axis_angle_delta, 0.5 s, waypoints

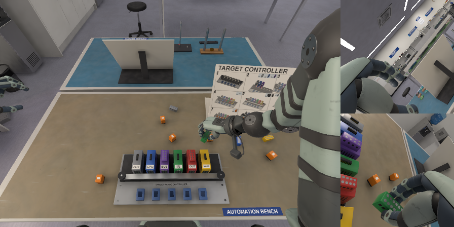R 413 -136 980, 6 7 -100, 59 80 10, 15, tips 12 25 105, 20 52 105, 6 53 105, -8 36 46. L 422 419 1182, 61 -22 -76, -71 27 -65, 41, tips 12 -12 104, 20 -66 105, 5 -66 105, -8 -34 55. Base. Head 0 53. Camera 128 1 1494, 61 0 -80, 0 -100 0

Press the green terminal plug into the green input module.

right position: -5.0 9.6 -1.1; rotation: 0.10 -0.04 0.99 28.2; gripper: 0.0; thumb: 0.2 1.7 -0.5; index: -0.1 -0.9 -0.3; middle: -0.1 -0.7 -0.3; ring: 0.0 0.0 0.0
left position: 0.0 0.0 0.0; rotation: 0.41 0.66 -0.63 0.1; gripper: 4.2; thumb: 0.0 0.0 0.0; index: 0.0 0.0 0.0; ring: 0.0 0.0 0.0
base: 0.0 0.0 0.0
